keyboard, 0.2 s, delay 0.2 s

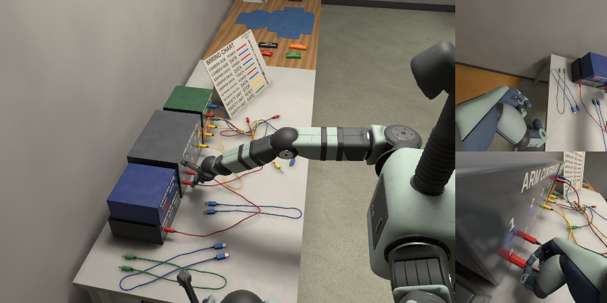R -140 1025 1018, -53 84 -8, 26 25 94, 0, tips 13 30 91, 16 44 92, 6 37 52, -9 37 46. L -59 714 376, 29 53 80, 70 -69 20, 16, tips 14 -20 90, 14 -59 91, 5 -37 62, -8 -34 55. Base. Camera 1867, -1 65 76, 100 1 0

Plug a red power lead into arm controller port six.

R> d9 f3 L> a1
